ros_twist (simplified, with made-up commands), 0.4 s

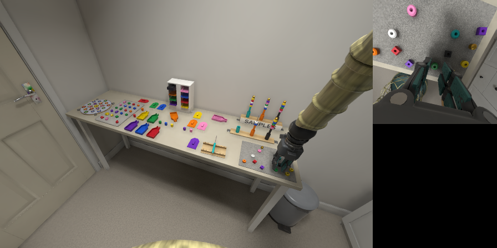R 639 -378 852, 1 0 -100, -24 -97 -1, 28. Camera 136 12 1456, 78 11 -62, 14 -99 0

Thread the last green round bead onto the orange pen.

twist: {linear: {x: -0.001, y: 0.002, z: -0.055}, angular: {x: 0.00, y: 0.00, z: 0.00}}
gripper: {position: 0.028}
